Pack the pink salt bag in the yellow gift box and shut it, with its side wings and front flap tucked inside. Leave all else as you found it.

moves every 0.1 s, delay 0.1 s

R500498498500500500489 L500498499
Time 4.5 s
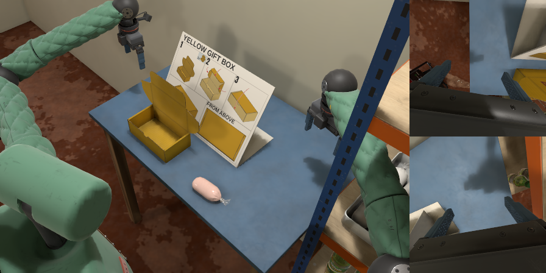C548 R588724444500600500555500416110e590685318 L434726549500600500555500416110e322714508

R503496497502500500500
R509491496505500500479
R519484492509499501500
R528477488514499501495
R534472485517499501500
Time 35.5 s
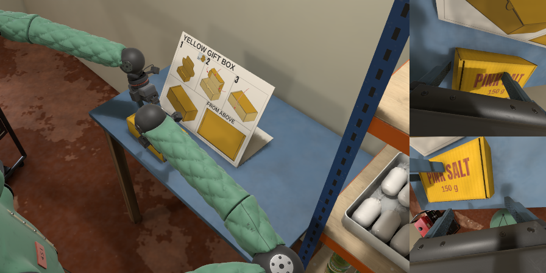C548 R458738454491592538569533436110e538708334 L452749496524594475564465432110e317673531

R502490492 L500504499
hold
L499503499
R500499499
hold
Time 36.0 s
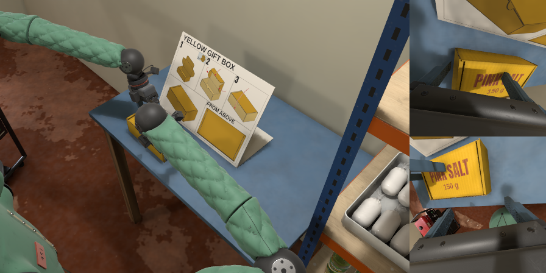C548 R459736452491592538569533436110e538707332 L452749496525593474564464432110e316674532

R500497498 L499502499
R502492497 L497496501
R506484495 L493487504
R516476493 L486473507
R525472493 L478463509
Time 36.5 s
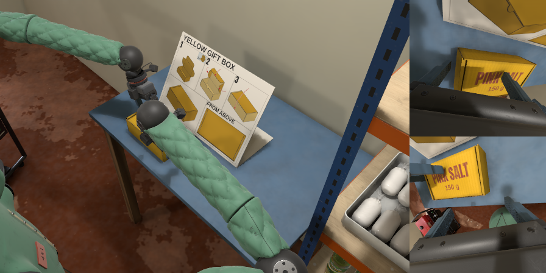C548 R463730450491592538569533436110e539704329 L449744498524594475564465432110e312674531

R534474496 L470460510
R539479499 L466461511e468516496
R534486500 L466464511
R525491500 L467467510
R512495499 L475474506
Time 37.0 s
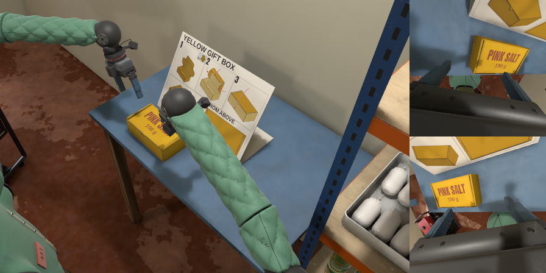C548 R480720450491592538569533436110e540702320 L432724504524594475564466432110e293683527

R504497499 L484483503
L492491501
hold
hold
hold
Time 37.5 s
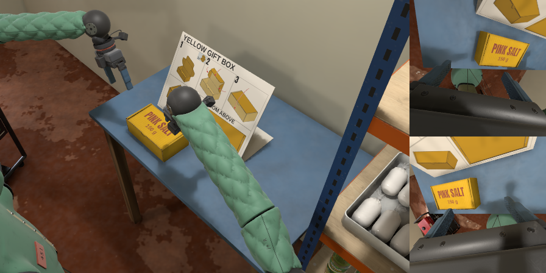C548 R482720450491592538569533436110e540702320 L428720506524594475564466431110e290685527

hold
hold
hold
hold
hold
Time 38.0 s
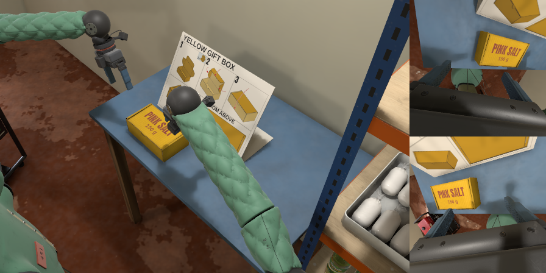C548 R481720450491592538569533436110e540702320 L428720506524594475564466431110e290685527

hold
hold
hold
hold
hold
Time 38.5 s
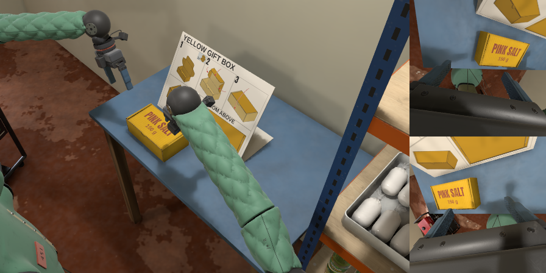C548 R481720450491592538569533436110e540702320 L428720506524594475564466431110e290685527

hold
hold
hold
hold
hold
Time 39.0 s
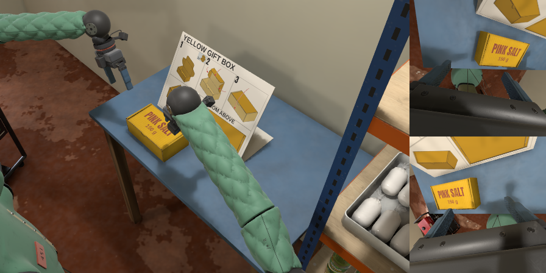C548 R481720450491592538569533436110e540702320 L428720506524594475564466431110e290685527

done
